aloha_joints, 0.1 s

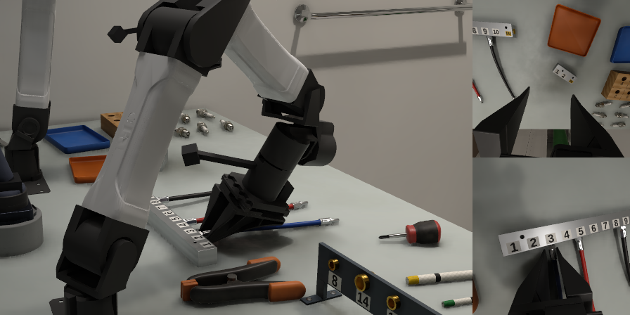R joints 27 29 100 65 66 15, 277 -102 819, -38 27 -89, -8 94 32, 19. L joints 12 7 89 84 91 10, 312 242 955, 0 2 -100, 4 100 2, 75. Camera -97 -1124 1278, 36 88 -30, 93 -37 2
[0.208, 0.123, 1.558, 1.465, 1.586, 0.171, 1.00, 0.463, 0.510, 1.745, 1.127, 1.149, 0.262, 0.26]

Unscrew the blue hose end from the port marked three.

[0.208, 0.123, 1.558, 1.465, 1.586, 0.171, 1.00, 0.605, 0.578, 1.577, 1.286, 1.444, 0.510, 0.26]
